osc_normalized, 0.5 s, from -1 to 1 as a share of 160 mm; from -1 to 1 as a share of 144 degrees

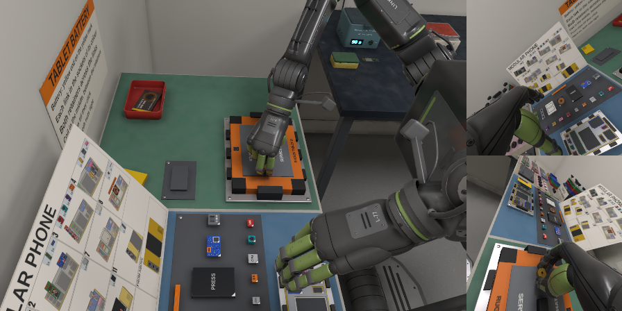R 425 -60 42, -1 1 -100, 46 89 0, 12, tips 15 31 124, 24 59 125, 6 58 125, -10 43 56, -22 42 51. L 409 296 248, 0 0 -100, -100 0 0, 96, tips 15 12 123, 21 -106 124, 4 -106 125, -13 -107 122, -28 -104 102. Base. Camera 575 534 710, -7 -68 -73, -100 3 7

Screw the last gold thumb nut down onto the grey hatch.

[-0.010, -0.004, -0.008, -0.002, -0.001, -0.114, 1.00, 0.000, 0.000, 0.000, 0.000, 0.000, 0.000, 0.000, 0.000, 0.000, 0.000, 0.000, 0.000, 0.000, 0.000, 0.000, 0.000, 0.003, -0.001, 0.000, 0.000, 0.000, -1.00, 0.000, 0.000, 0.000, 0.000, 0.000, 0.000, 0.000, 0.000, 0.000, 0.000, 0.000, 0.000, 0.000, 0.000, 0.000, 0.000, 0.000, 0.000]
